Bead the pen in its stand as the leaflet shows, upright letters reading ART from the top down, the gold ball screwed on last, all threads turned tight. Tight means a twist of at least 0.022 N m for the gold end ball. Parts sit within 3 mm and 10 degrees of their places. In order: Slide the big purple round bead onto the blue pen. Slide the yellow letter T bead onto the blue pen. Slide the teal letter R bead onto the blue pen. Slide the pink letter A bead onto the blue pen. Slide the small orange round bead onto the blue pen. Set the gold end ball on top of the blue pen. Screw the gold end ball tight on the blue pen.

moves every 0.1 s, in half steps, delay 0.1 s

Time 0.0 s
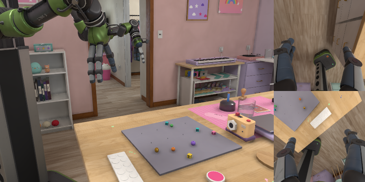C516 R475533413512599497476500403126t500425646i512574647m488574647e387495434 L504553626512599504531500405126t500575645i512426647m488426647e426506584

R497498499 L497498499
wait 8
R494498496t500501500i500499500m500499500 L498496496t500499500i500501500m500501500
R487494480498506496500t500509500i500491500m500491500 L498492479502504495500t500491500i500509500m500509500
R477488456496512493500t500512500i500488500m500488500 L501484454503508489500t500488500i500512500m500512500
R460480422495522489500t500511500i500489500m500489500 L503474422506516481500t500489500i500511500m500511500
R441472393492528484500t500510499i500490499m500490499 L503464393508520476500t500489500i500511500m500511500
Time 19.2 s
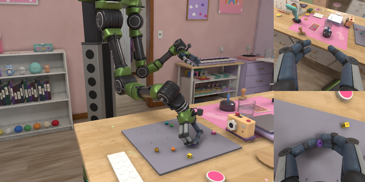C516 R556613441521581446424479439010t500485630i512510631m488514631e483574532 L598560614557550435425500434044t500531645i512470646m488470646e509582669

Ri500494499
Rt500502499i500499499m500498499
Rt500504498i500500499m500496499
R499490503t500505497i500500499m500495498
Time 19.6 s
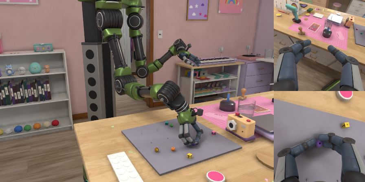C516 R556613441521581446424479439008t500485630i512506630m488514631e483574532 L598561613557550435425500434044t500531645i512470646m488470646e509582669

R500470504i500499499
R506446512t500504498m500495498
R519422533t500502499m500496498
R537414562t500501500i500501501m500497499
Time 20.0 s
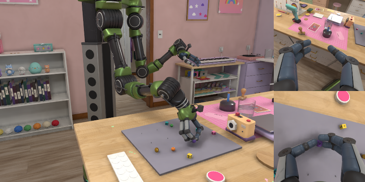C516 R557608442521581446424479439003t500488628i512505629m488512630e484574532 L598560613557550435425500434044t500531645i512470646m488470646e509582669

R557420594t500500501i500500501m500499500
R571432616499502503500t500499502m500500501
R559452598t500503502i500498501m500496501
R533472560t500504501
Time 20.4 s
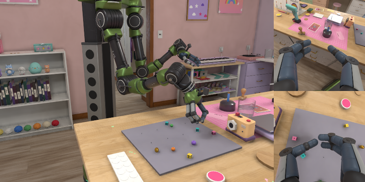C516 R567595458521581445424478439003t500488629i512506630m488510630e486575537 L598561614557550435425500434044t500531645i512470646m488470646e509582669

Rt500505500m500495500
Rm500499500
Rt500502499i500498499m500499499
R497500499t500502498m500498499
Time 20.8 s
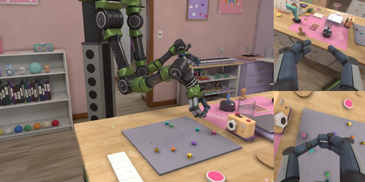C516 R569593462520581445424478439000t500493629i512504631m488506630e488575539 L598560614557550435425500434044t500531645i512470646m488470646e509582669

R489506488t500498499i500503499m500502499
R480516470t500490501i500512501m500510501
R465530446t500485501i500516500m500515501
R454542427501500497500t500487501i500515501m500514501
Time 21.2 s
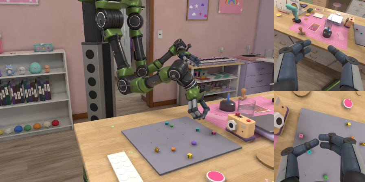C516 R567595459520581445424478439005t500488629i512509630m488510630e487575539 L598561614557550435425500434044t500531645i512470646m488470646e509582669

R447548419i500509500
R447546419m500504500
R455536435502498499500
R467526454
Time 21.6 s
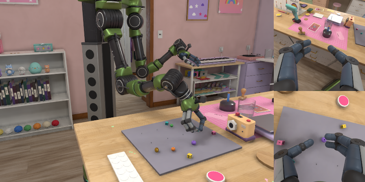C516 R559603446521582446423479439026t500478630i512521631m488521631e485574534 L598560613557550435425500434044t500531645i512470646m488470646e509582669

R480514474
hold
hold
hold
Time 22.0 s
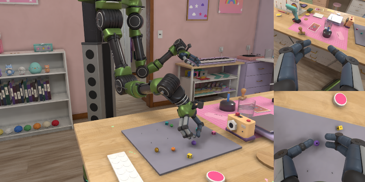C516 R556606441521582447424480438027t500478630i512521631m488522631e484573531 L598561613557550435425500434044t500531645i512470646m488470646e509582669

R503514505
R506528508497502499500
R506540508
R503536505
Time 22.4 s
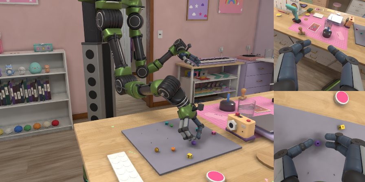C516 R557609442521582446424479439027t500478630i512521631m488522631e484573531 L598561613557550435425500434044t500531645i512470646m488470646e509582669

R500526504
hold
hold
hold
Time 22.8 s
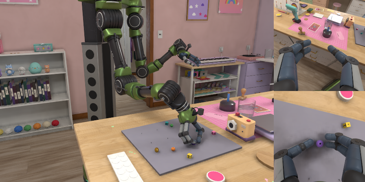C516 R557613442521581446423479439026t500478629i512521631m488522631e484574533 L598561613557550435425500434044t500531645i512470646m488470646e509582669

Rt500504500i500496500m500496500
Rt500505500i500495500m500495500
Rt500505500i500495500m500495500
Rt500505500i500495500m500495500
Rt500505500i500495500m500495500
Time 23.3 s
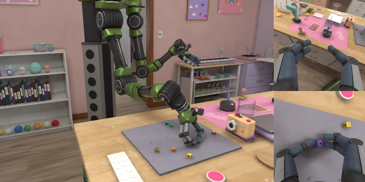C516 R557613442521581446423479439017t500483629i512517631m488517631e484574533 L598561613557550435425500434044t500531645i512470646m488470646e509582669

Rt500505500i500495500m500495500
Rt500503500i500495500m500498500
Rt500499500i500495500m500500499
Ri500495500m500500499
